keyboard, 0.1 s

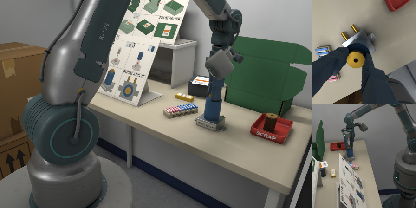R 217 310 780, 0 100 0, 2 0 -100, 32. Camera 432, 1 41 91, 100 -3 0

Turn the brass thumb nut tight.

> a3 w2 e13 x5
